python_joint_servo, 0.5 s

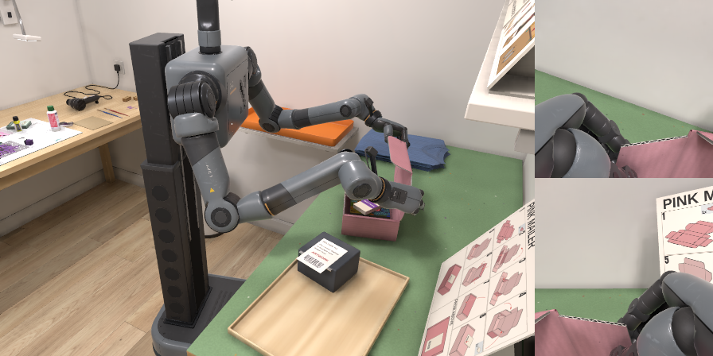R joints 13 15 -5 109 34 -61 48, 641 -153 170, 21 74 -64, 96 -27 0, 0, tips 17 39 122, 24 52 123, 6 53 124, -13 40 64. L joints 12 29 -13 110 36 -53 60, 638 161 170, 23 -73 -65, -96 -29 -1, 0, tips 16 -40 123, 24 -52 124, 6 -54 124, -13 -41 62. Torso joints 677. Base. Camera 461 -1123 741, -18 86 -49, 98 21 1
right.servo_j([0.230, 0.268, -0.083, 1.896, 0.589, -1.067, 0.844])
right.gripper.move(0.000)
right.move_thumb(0.017, 0.039, 0.122)
right.move_index(0.024, 0.052, 0.123)
right.move_middle(0.006, 0.053, 0.124)
right.move_ring(-0.013, 0.040, 0.064)
left.servo_j([0.215, 0.507, -0.220, 1.926, 0.634, -0.929, 1.044])
left.gripper.move(0.000)
left.move_thumb(0.016, -0.040, 0.123)
left.move_index(0.024, -0.052, 0.124)
left.move_middle(0.006, -0.054, 0.124)
left.move_ring(-0.013, -0.041, 0.062)
torso.move(0.677)
base.move(0.000, 0.000, 0.000)

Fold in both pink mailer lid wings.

right.servo_j([0.102, 0.169, -0.320, 1.991, -0.198, -1.070, 1.545])
right.move_thumb(0.021, 0.068, 0.107)
right.move_index(0.023, 0.038, 0.117)
right.move_middle(0.006, 0.037, 0.115)
right.move_ring(-0.013, 0.040, 0.060)
left.servo_j([0.094, 0.214, -0.341, 2.003, -0.214, -1.073, 1.591])
left.move_thumb(0.021, -0.071, 0.107)
left.move_index(0.023, -0.037, 0.116)
left.move_middle(0.006, -0.038, 0.115)
left.move_ring(-0.013, -0.041, 0.059)
